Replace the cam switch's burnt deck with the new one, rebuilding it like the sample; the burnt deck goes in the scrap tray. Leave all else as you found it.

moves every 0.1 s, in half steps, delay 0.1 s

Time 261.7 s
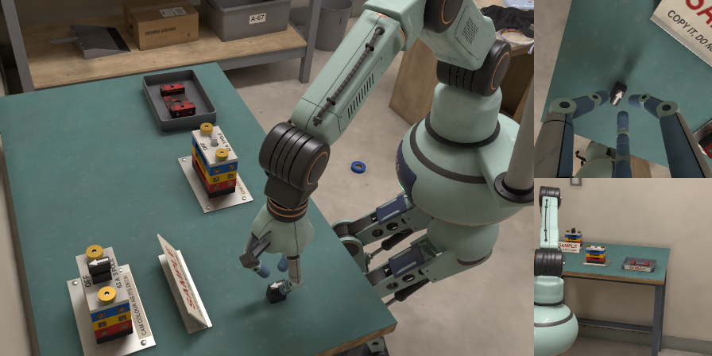C542 R518683394500600500458500591029t500468647i515509647m485509647e568589458

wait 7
R501512503
R501526503
R502532501
R502528501501500498500
R502518501
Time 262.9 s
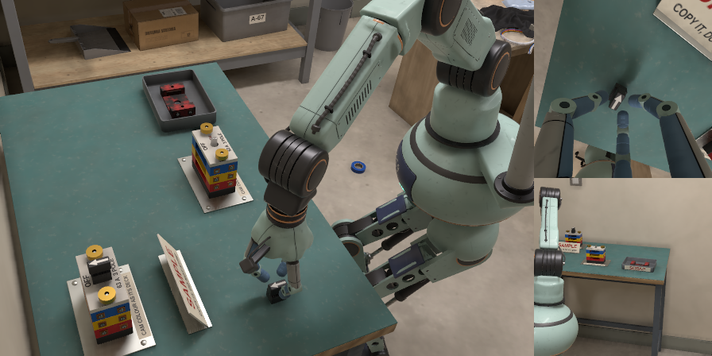C542 R518687394500600500458500591029t500468647i515509647m485508647e567590458

hold
hold
hold
Rt500505502i495498500m504498500
hold
Rt500506502i496498501m505497500
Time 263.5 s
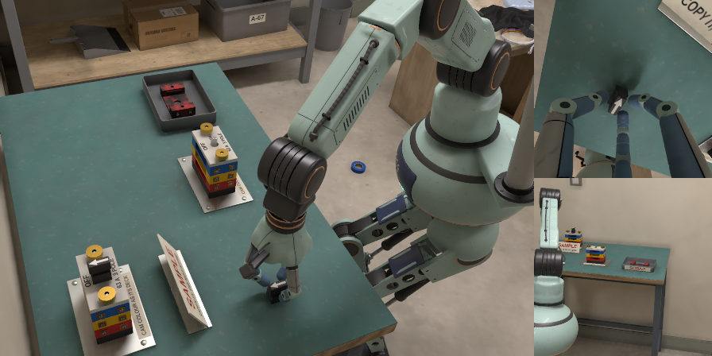C542 R519689395500600500458500591027t500469647i515508647m486508647e566591457

Rt500509500i495497499m506497499
Rt500510498i494496498m506497498
Rt500512497i494496497m507496497
Rt500513496i494494497m506494497
Rt500514495i495493497m506492496
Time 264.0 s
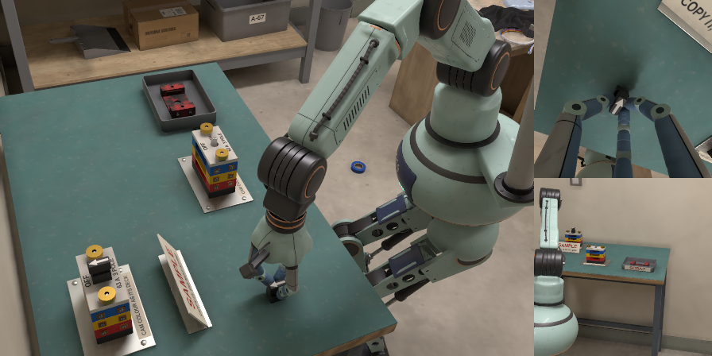C542 R519689395500600500458500591013t500478649i508507647m492507647e566591457

Rt500515495i495491497m505490496
Rt500516493i495488495m506488494
Rt500517492i494488494
hold
R500500500
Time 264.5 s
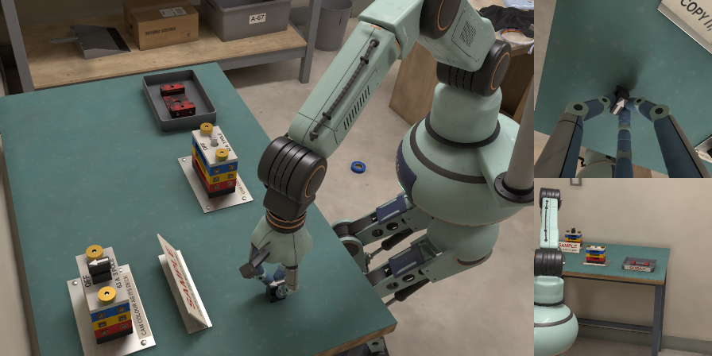C542 R519689395500600500458500591011t500480649i508507647m493507647e566591457

R500488500
R500472500
R500450500
R500432500
R496412503
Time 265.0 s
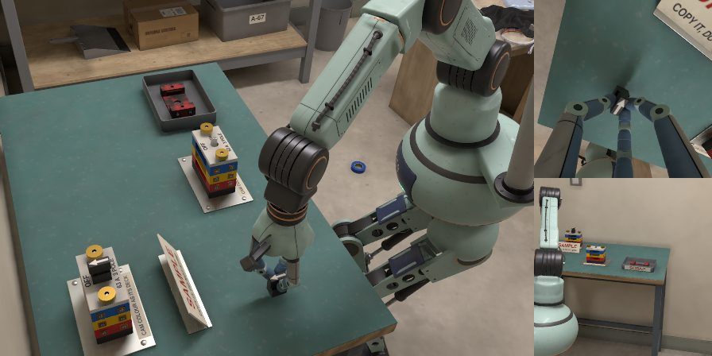C542 R519683395500600500458500591011t500480648i508507647m493507647e567589459

R494404513502502501500
R483410536
R471428561502500501500
R463458582
R458482591504500502500
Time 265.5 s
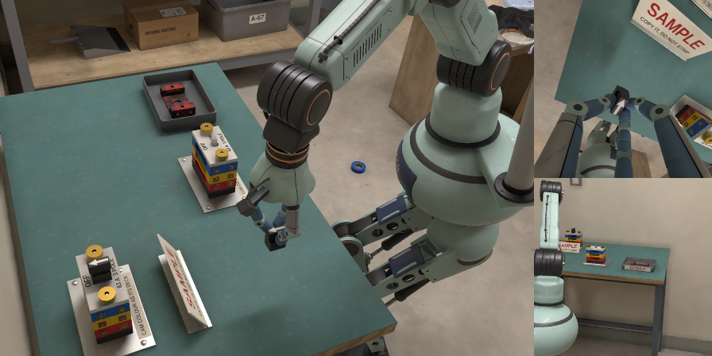C542 R515660402499600500459499591011t500480648i508507647m493507647e571580466

R458496593
R457500595504500502500
R457500595
R457498595504500502500
R457500595
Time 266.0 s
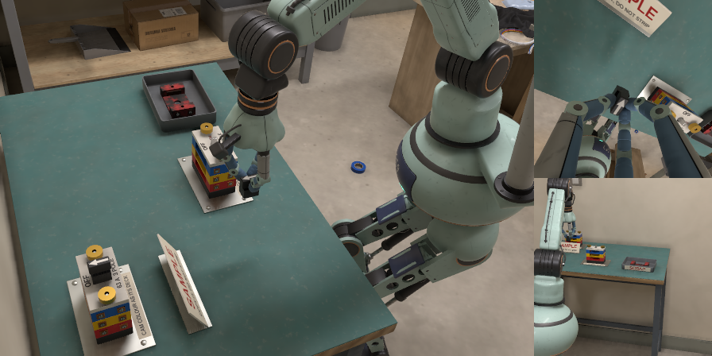C542 R504658427498600502459497591011t500480648i508507647m493507647e570574479

R458500593504500502500
R457500595
R458500593504500502500
R460500587
R467500573504500502500
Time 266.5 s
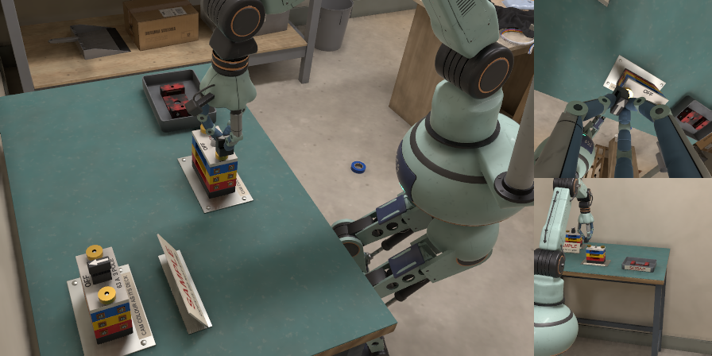C542 R492658453497600505459495591011t500480648i508507647m493507647e567572489

R477506549
R490510522
R497508505
hold
R500500500
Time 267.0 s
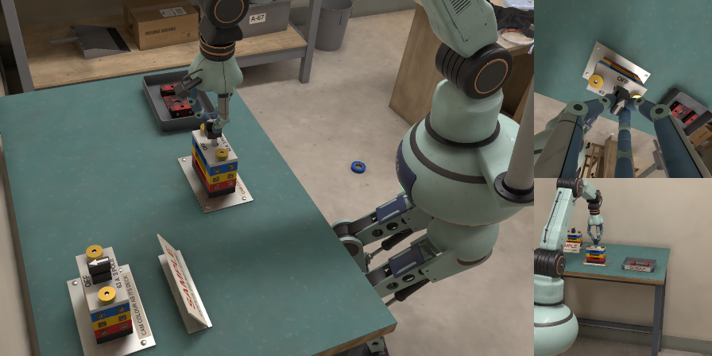C542 R487659465496600506459493591011t500480648i508507647m493507647e566572493

hold
hold
R503504499504500497500
R504508497504500495500
hold
R500502500
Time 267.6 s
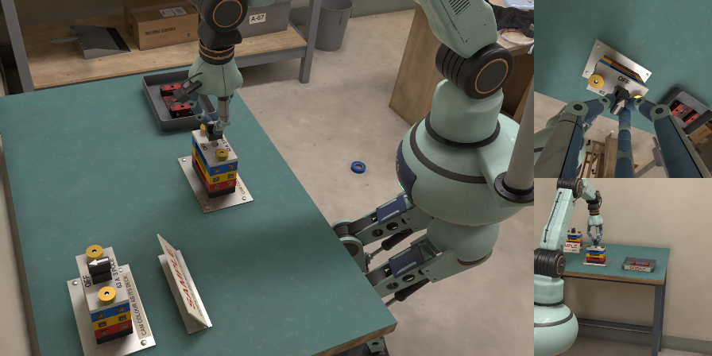C542 R487660464498600508459492591011t500480648i508507647m493507647e565573492

R502504501
R502508501
R500510500
R500510500
hold
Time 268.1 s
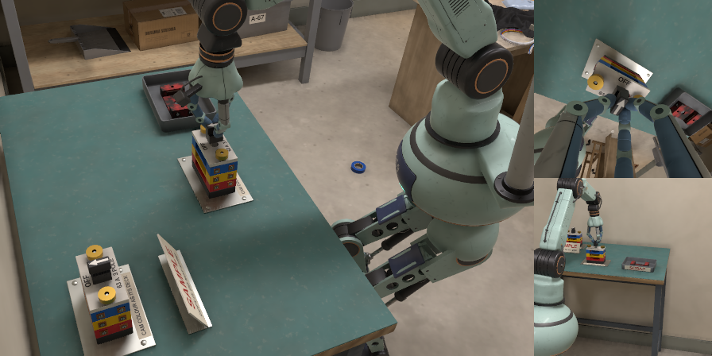C542 R487662464498600508459492591011t500480648i508507647m493507647e564574492

hold
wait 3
R500508500
R500518500501500498500
R500522500
R500524500
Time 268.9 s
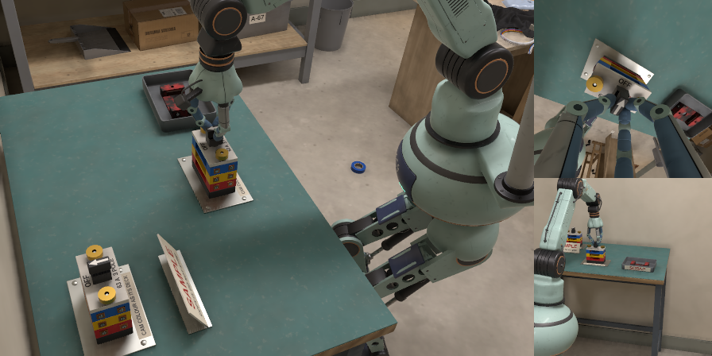C542 R487664464499600508459492591011t500480648i508507647m493507647e564574491

R500530500t500513494
R500534500t500514494i496490496m504491496
R499534502
hold
hold
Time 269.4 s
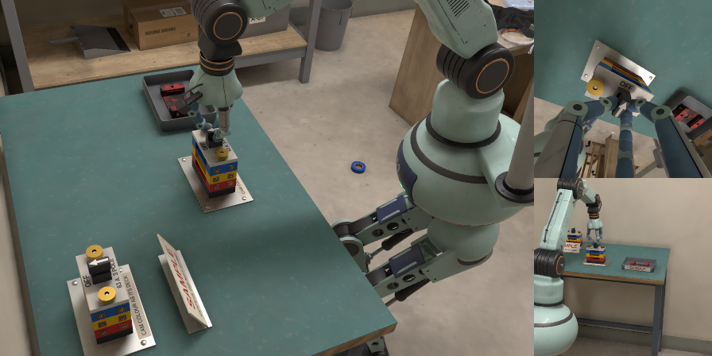C542 R488665464498600508459492591010t500484645i507510647m494510647e563575491

R498520504t500507497
R498510504
R498500504
R498490504
R499490502
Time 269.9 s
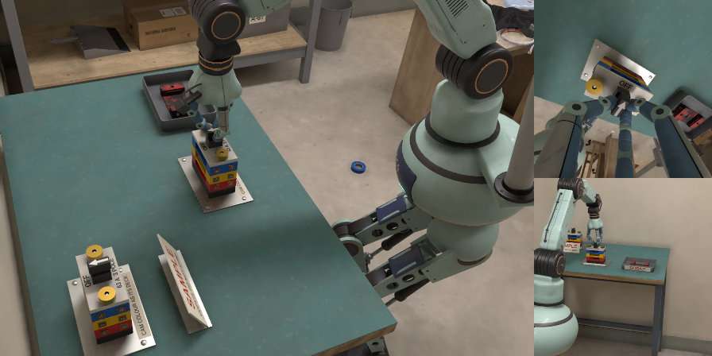C542 R487665464499600508459492591010t500482646i507508647m493508647e563575491

Rt500511495i496491496m504492496
R500494500t500511495i496493497
Rt500511496i497493497m503493497
hold
Rt500510496
Rt500493499i504503500m496503500
Rt500495498i503504500
Rt500494498i503505500m496503500
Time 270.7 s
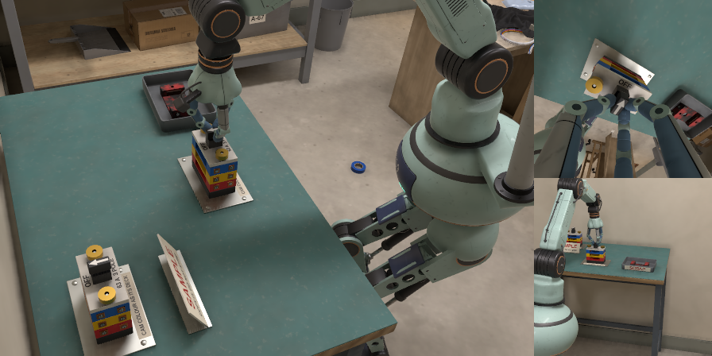C542 R487664464499600509459492591011t500479647i508507647m493506646e563574491

Rt500492500i504503500m495502500
Rt500489501i505501500m495501500
Ri506500499m495501499
Ri506501500m494502500
Ri507502500m494503500
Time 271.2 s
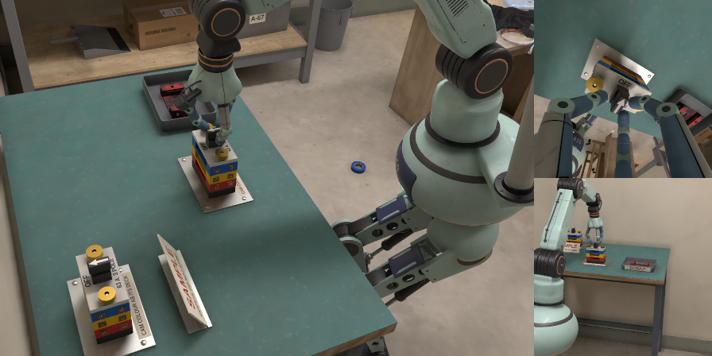C542 R487664464499600508459492591030t500466646i514510646m486509646e563574491

Rm495503501
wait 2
Rm499500500
hold
R500498500i511506500m489506500
R500484500t500488500i521512500m479512500
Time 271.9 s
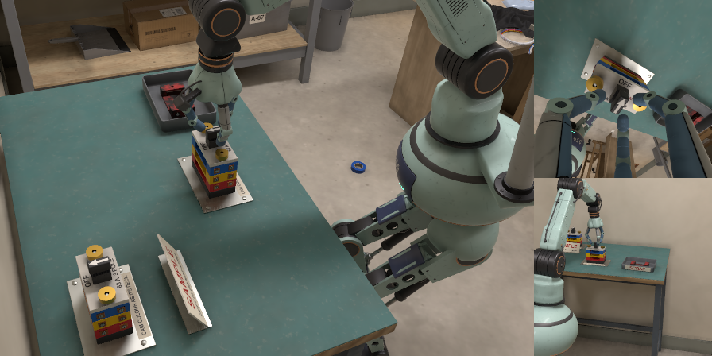C542 R487664464499600508459492591040t500464647i521512646m479512646e563574491

R500468500t500486500i520511500m480512500
R500442500
R500420500i506503500
R500408500
R500410500
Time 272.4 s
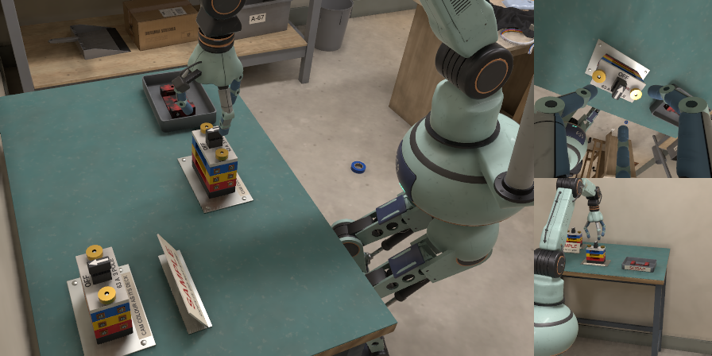C542 R487649464499600508459492591082t500451647i542524646m458525647e567571492

R498432499m499500500
R498458499
R500482500
R500494500
hold
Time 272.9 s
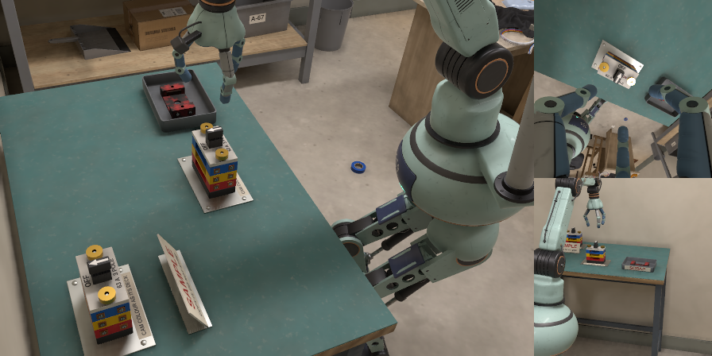C542 R487637464499600508459492591083t500450647i543525647m457525646e568571493

hold
hold
hold
hold
hold
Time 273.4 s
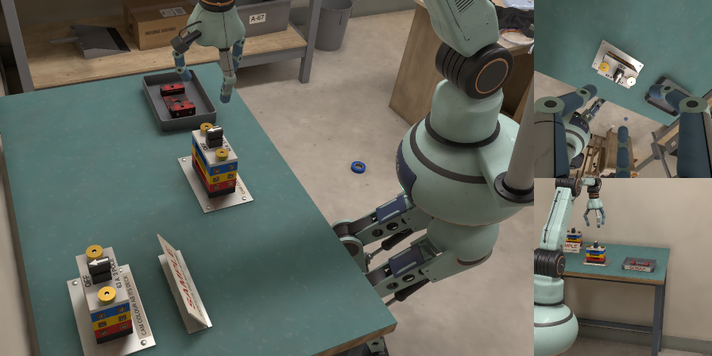C542 R487636464499600508459492591083t500450647i543525647m457525646e568571492

hold
hold
hold
hold
hold
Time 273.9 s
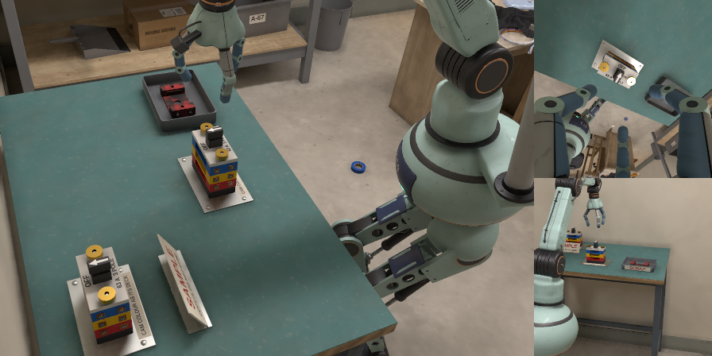C542 R487636464499600508459492591083t500450647i543525647m457525646e568571492

done
